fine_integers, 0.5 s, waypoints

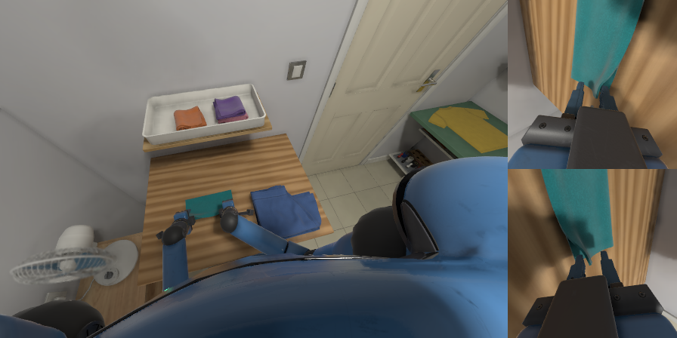R 432 20 820, 62 0 -79, 79 0 62, 32. L 432 222 821, 62 0 -79, -79 0 -62, 32. Base. Camera 98 -18 1630, 53 -14 -84, -26 -97 0
43228,2047,82013,18400,18350,6349,3155,43160,22161,82052,-18428,18401,-6385,3183,0,0,0

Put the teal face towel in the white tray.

42791,1787,83824,19306,17805,6412,3455,42878,22337,83506,-19621,17733,-6224,3483,0,6,2
